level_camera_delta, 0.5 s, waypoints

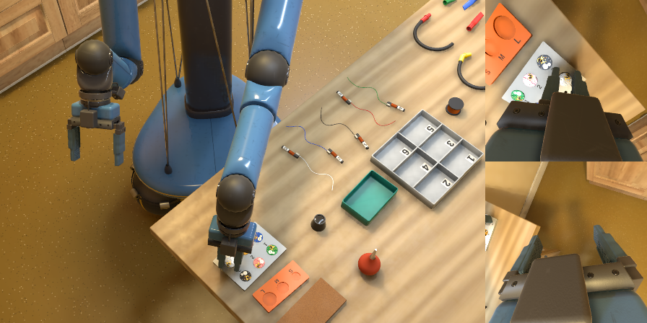R -305 1218 779, -3 77 -64, -97 12 19, 94. L -6 1332 577, -5 97 -24, -98 0 21, 25. Camera 2156, 1 85 53, 100 -2 0

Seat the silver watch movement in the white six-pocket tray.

L500502499500500500515
